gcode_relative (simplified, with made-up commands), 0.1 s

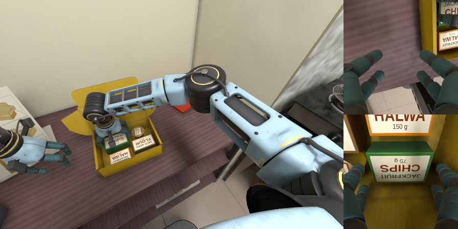R 534 44 69, 24 3 -97, -2 100 3, 104, tips 19 -61 132, 19 60 133, -19 59 133, -19 -61 132. L 452 214 148, 12 -15 -98, -16 -98 13, 53, tips 19 35 131, 19 -34 131, -19 -34 131, -19 34 131. Base. Camera 126 -32 574, 61 -29 -74, -42 -91 0

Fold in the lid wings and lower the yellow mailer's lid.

T1 G91 G1 X-3.1 Y-5.7 Z11.1 A-0.4 B0.2 C3.1 S108.6
T2 G91 G1 X18.0 Y-8.0 Z14.1 A-2.2 B1.4 C-2.9 S53.1
